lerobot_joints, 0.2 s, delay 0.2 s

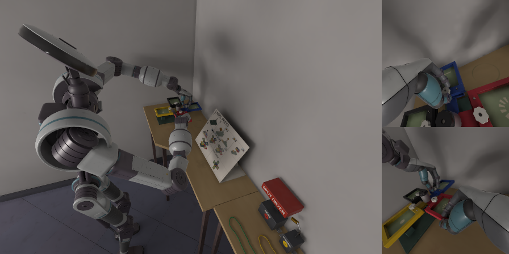R joints 55 8 -69 89 38 -41 69, 591 365 94, -24 70 -67, 94 33 0, 1, tips 24 41 153, 27 70 155, 9 56 78. L joints 86 72 -94 93 58 -43 45, 713 528 114, 0 1 -100, -99 -14 0, 16, tips 22 -39 153, 34 -76 154, 7 -74 154. Torso joints 556. Base. Camera 200 -827 1019, 30 72 -62, 93 -36 3
{"right_j1.pos": 54.5, "right_j2.pos": 7.9, "right_j3.pos": -69.2, "right_j4.pos": 89.1, "right_j5.pos": 37.7, "right_j6.pos": -41.1, "right_j7.pos": 69.3, "right_grip.pos": 1, "right_thumb_x.pos": 24.0, "right_thumb_y.pos": 41.2, "right_thumb_z.pos": 153.0, "right_index_x.pos": 26.7, "right_index_y.pos": 69.8, "right_index_z.pos": 154.9, "right_middle_x.pos": 8.7, "right_middle_y.pos": 56.0, "right_middle_z.pos": 78.4, "left_j1.pos": 85.6, "left_j2.pos": 71.8, "left_j3.pos": -94.1, "left_j4.pos": 92.7, "left_j5.pos": 57.6, "left_j6.pos": -42.8, "left_j7.pos": 44.9, "left_grip.pos": 13, "left_thumb_x.pos": 22.2, "left_thumb_y.pos": -38.8, "left_thumb_z.pos": 153.0, "left_index_x.pos": 33.5, "left_index_y.pos": -75.7, "left_index_z.pos": 154.3, "left_middle_x.pos": 7.5, "left_middle_y.pos": -74.3, "left_middle_z.pos": 153.8, "t1.pos": 555.7, "forward.pos": 0.0, "left.pos": 0.0, "turn_left.pos": 0.0}

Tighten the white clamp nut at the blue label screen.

{"right_j1.pos": 54.9, "right_j2.pos": 7.9, "right_j3.pos": -69.5, "right_j4.pos": 88.7, "right_j5.pos": 38.7, "right_j6.pos": -40.6, "right_j7.pos": 68.6, "right_grip.pos": 0, "right_thumb_x.pos": 23.8, "right_thumb_y.pos": 70.7, "right_thumb_z.pos": 141.4, "right_index_x.pos": 29.2, "right_index_y.pos": 42.6, "right_index_z.pos": 142.5, "right_middle_x.pos": 8.7, "right_middle_y.pos": 55.4, "right_middle_z.pos": 79.0, "left_j1.pos": 85.6, "left_j2.pos": 71.6, "left_j3.pos": -94.2, "left_j4.pos": 92.4, "left_j5.pos": 58.2, "left_j6.pos": -42.4, "left_j7.pos": 43.9, "left_grip.pos": 16, "left_thumb_x.pos": 21.4, "left_thumb_y.pos": -37.0, "left_thumb_z.pos": 153.0, "left_index_x.pos": 33.4, "left_index_y.pos": -78.6, "left_index_z.pos": 154.3, "left_middle_x.pos": 7.3, "left_middle_y.pos": -76.7, "left_middle_z.pos": 154.0, "t1.pos": 555.6, "forward.pos": -0.1, "left.pos": 0.0, "turn_left.pos": 0.0}
